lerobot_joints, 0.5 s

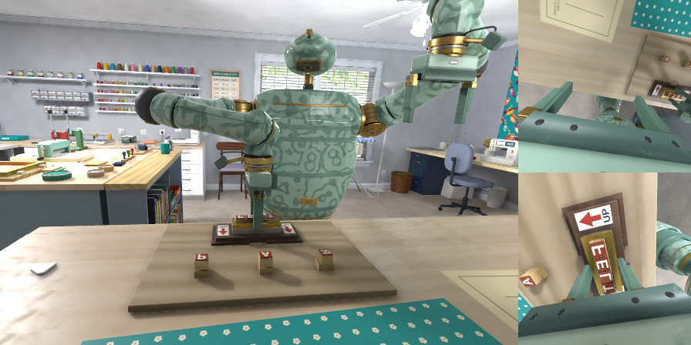R joints 103 50 -104 119 -119 96 -52, 403 -209 54, 0 0 -100, -100 -3 0, 46. L joints 131 30 -101 86 164 -124 99, 464 159 303, -1 0 -100, 0 -100 0, 110. Torso joints 386. Base. Camera 994 -277 301, -97 12 -22, 11 99 3
{"right_j1.pos": 102.9, "right_j2.pos": 50.2, "right_j3.pos": -104.2, "right_j4.pos": 119.3, "right_j5.pos": -118.6, "right_j6.pos": 96.1, "right_j7.pos": -52.3, "right_grip.pos": 42, "left_j1.pos": 130.9, "left_j2.pos": 30.3, "left_j3.pos": -101.3, "left_j4.pos": 86.0, "left_j5.pos": 163.9, "left_j6.pos": -124.4, "left_j7.pos": 98.8, "left_grip.pos": 100, "t1.pos": 386.1, "forward.pos": 0.0, "left.pos": 0.0, "turn_left.pos": 0.0}

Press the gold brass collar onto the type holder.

{"right_j1.pos": 102.8, "right_j2.pos": 50.1, "right_j3.pos": -104.4, "right_j4.pos": 119.4, "right_j5.pos": -119.1, "right_j6.pos": 96.0, "right_j7.pos": -52.0, "right_grip.pos": 64, "left_j1.pos": 130.8, "left_j2.pos": 30.4, "left_j3.pos": -101.3, "left_j4.pos": 86.1, "left_j5.pos": 163.8, "left_j6.pos": -124.3, "left_j7.pos": 98.8, "left_grip.pos": 100, "t1.pos": 386.5, "forward.pos": -0.1, "left.pos": -0.1, "turn_left.pos": 0.0}
